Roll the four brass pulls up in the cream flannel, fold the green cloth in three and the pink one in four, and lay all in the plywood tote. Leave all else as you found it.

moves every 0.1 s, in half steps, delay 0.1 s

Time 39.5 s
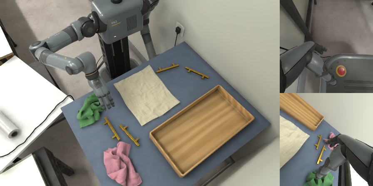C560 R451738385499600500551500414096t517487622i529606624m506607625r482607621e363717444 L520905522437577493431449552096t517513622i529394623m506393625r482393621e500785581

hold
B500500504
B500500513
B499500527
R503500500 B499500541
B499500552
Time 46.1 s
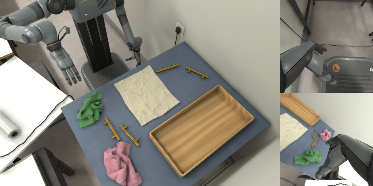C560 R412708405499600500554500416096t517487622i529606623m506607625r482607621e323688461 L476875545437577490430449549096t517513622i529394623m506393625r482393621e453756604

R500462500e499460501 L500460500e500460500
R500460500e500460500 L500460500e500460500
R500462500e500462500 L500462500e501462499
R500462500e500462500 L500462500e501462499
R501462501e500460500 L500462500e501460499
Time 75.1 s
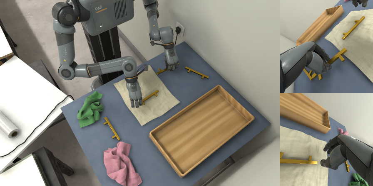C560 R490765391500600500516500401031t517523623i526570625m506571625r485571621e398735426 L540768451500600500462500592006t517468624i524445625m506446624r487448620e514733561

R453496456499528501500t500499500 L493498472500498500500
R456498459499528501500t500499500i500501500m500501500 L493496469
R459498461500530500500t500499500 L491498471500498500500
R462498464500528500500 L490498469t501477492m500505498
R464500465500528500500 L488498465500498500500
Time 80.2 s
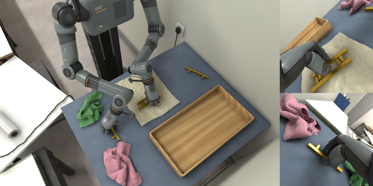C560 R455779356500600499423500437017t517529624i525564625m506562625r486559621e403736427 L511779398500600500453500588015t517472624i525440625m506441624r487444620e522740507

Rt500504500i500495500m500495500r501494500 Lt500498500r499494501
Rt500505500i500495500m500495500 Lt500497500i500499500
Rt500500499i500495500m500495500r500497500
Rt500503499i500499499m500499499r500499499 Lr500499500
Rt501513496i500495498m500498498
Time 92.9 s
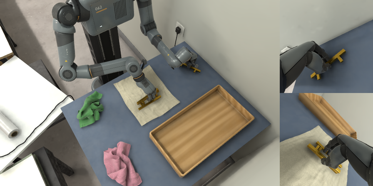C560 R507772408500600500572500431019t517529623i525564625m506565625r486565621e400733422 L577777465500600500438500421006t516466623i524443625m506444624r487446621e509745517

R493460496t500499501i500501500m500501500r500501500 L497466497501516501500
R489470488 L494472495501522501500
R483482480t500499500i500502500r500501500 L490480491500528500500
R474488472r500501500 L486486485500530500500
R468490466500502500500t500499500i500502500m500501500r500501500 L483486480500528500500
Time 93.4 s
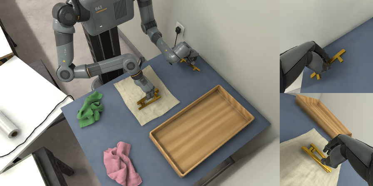C560 R504764404500600500572500431022t517528624i525566625m506566625r486566621e396731420 L575770463500600501422500437006t516466623i524443625m506444624r487446621e510745521

R464490460r500501500 L479486476500528500500
R462492456t500498500m500502500r500502500e461480487 L477488472500530500500
R459494453i500501500 L474490469499530501500
R456494450500502500500t500498500i500501500 L473490468499528501500e508498509
R456494450t500499500 L471492466500528500500
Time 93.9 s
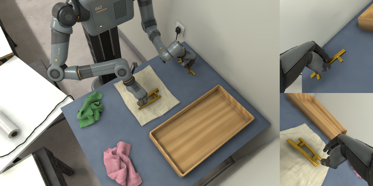C560 R493762391501600500571500430026t517526624i525568625m506568625r486568621e386726417 L568767455500600500408500461006t516466623i524443625m506444624r487446621e511744524

R457496452t500499500i500501500m500501500r500501500 L470494465500528500500
R460498454t500499500i500501500 L470494465500528500500
R463498457t500498500i500502500m500502500r500502500 L468494464500530500500
R468498461500502500500 L470498465499530501500
R472500465 L470498465497528500500
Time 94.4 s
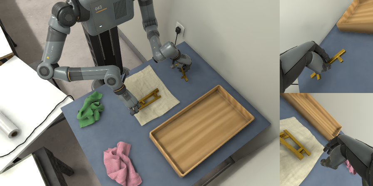C560 R482761379501600500571500429029t517524624i526570625m506570625r485570621e377720416 L560766445500600501401500488006t516466623i524443625m506444624r487446621e512744524

R478500470 L470498468499528499500
R482500476499502501500 L468498469500528500500
R483500477 L465500467499528501500
R483500474 L464500465499530501500e513498498
R483500474 L462498464500530500500
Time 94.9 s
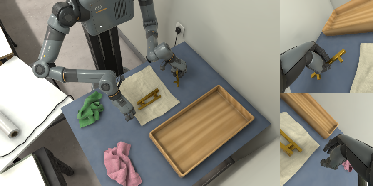C560 R477761371500600499570499429030t516523624i526570625m506570625r485570621e373718415 L551766435500600500401500515006t516466623i524443625m506444624r487446621e514744524

R483500477500502500500t500499500i500501500m500501500r500501500 L461498463500528500500
R484498475 L459500461500528500500
R484500475 L458500460499528501500
R485500478 L457500461499530501500
R486500480 L455500460500530500500
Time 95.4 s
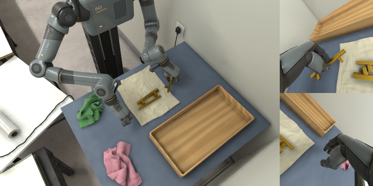C560 R472761365500600499569500428032t516523624i526571625m506571625r485571621e371715415 L539766424500600500409500542006t516466623i524443625m506444624r487446621e515744521

R488500481500502500500e494488495 L455500460500528500500
R489500482 L455500460499528501500
R491500484 L455500460499528501500e513496479
R492498485t500499500i500501500m500501500 L455500460500528500500
R492498488500502500500 L458498460500530500500
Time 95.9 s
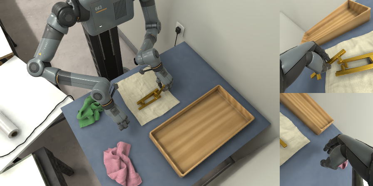C560 R470761360500600500569500427032t516523624i526571625m506571625r485571621e370713414 L528766414500600500422500563006t516466623i524443625m506444624r487446621e517743516

R494500489 L455500460500530500500
R494500492 L457502461499528501500
R497500495r500501500 L458502463499528501500t503477492i499515494m500507497r500504498
R498500496 L463508467500526500500
L467514471500520500500e517490481
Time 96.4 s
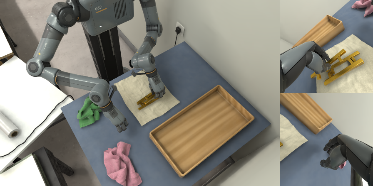C560 R468761358500600500568500427033t516522624i526572625m506572625r485572621e370712414 L515767402500600501445499583006t516467624i524443625m506444624r487446620e519741508

L475520477499514501500e520490486
L484524485499510501500e521492492
L493514493500506500500e515496495
L499504499e506498500
hold
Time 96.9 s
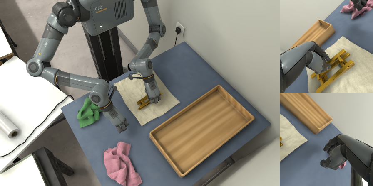C560 R468761357500600500568500427033t516522624i526572625m506572625r485572621e370712413 L511771398500600501452499588006t516467624i524443625m506444624r487446620e523740505

hold
L490500499499498501500
L483500498497496500500
L486500498499494499500
L490504499
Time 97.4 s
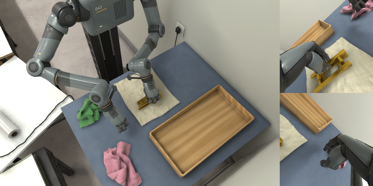C560 R468761357500600500568500427033t516522624i526572625m506572625r485572621e370712413 L509772398500600500449500586006t516467624i524443625m506444624r487446620e521740505

L496510499500498500500
L500512500m500506497r500502499
L501508501
hold
hold
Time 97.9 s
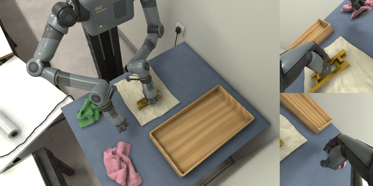C560 R468761357500600500568500427033t516522624i526572625m506572625r485572621e370712414 L508774398500600500448500586006t516467624i524443625m506444624r487446620e520740505

hold
L500500500
L500504500
L500506500
L500506500
L500506500
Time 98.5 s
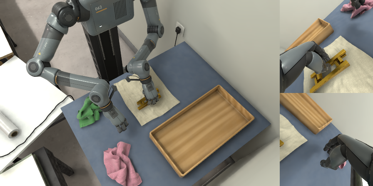C560 R468761357500600500568500427033t516522624i526572625m506572625r485572621e370712414 L508775398500600500448500586006t516467624i524443625m506444624r487446620e520740505

L500506500
L500504500
L499502501
hold
hold
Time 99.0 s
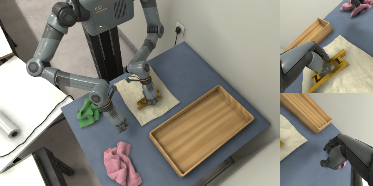C560 R468761357500600500568500427033t516522624i526572625m506572625r485572621e370712414 L508776398500600500448500586006t516467624i524443625m506444624r487446620e520740505

hold
Lt501488496i499508497m500503498r500501500
Lt500499500i500501500m500501500r500501500
Lt500501500i500499500m500499500r500499500
Lt500501500i500498500m500498500r500498500
Lt500501500i500498500m500497500r500497500
Lt500502500i500497500m500497500r500497500
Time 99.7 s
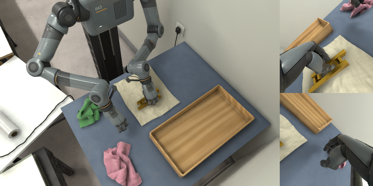C560 R468761357500600500568500427033t516522624i526572625m506572625r485572621e370712414 L508776398500600500448500586011t516469624i525441625m506442625r487444621e520740505

Lt500503500i501495500m500495500r499493500
Lt500502500
Lt501500500m500497500
Lr500498500
hold
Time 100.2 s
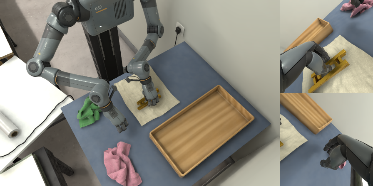C560 R468761357500600500568500427033t516522624i526572625m506572625r485572621e370712414 L508776398500600500448500586018t516472624i525436625m506437625r486437621e520740505

Lt500499500
Li500501500
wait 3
R506502502500502500500 L500478500t500499500
R514506502500504500500 L503458500t500501500i500499500m500499500r500499500
R524510506500506500500 L511460499
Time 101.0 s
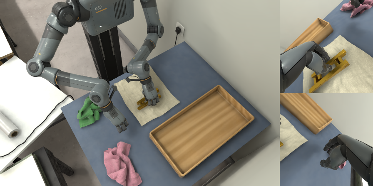C560 R469762358500600500567500426033t516522624i526572625m506572625r485572621e371713413 L508773398500600500449500586017t517470624i525437625m506437625r486436621e520740505

R535512509501506501500 L526472501m500499500r500499500
R543514514501504501500 L554484505t500503500i500497500m500497500r500497500
R549514520500504500500 L580492507t500501500i500499500m500499500r500499500e539490516
R554516524499506499500 L594496509t500505500i501495500m500495500r500495500
R557518524500506500500 L597498508500502500500t500501500i500499500m500499500r500499500
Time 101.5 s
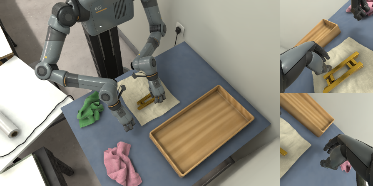C560 R478765361500600501564500423033t516522624i526572625m506572625r485572621e379718413 L519768399500600500448500586022t517473624i525434625m506434625r486434621e525739506

R564522527500506500500 L594510506t500504500i500495500m500495500r500495500
R568526531500506500500 L587522502t500500499i500499500m500499500r500499500
R555532525500506500500 L565534499t500503500i500496500m500497500r500497500
R536534516499506499500 L540540498m500498500r500498500
R516534509 L517538499t500503500
